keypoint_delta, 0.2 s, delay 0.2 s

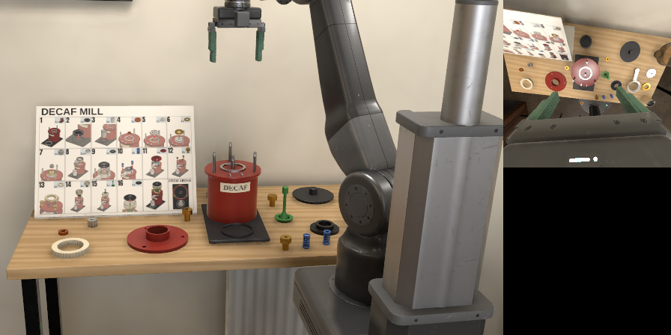R -31 227 1556, 0 100 1, 93 0 36, 110. Base. Camera 652, 1 32 95, 100 -3 0

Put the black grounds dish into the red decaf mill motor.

R495589542535498478424498551 B500500500
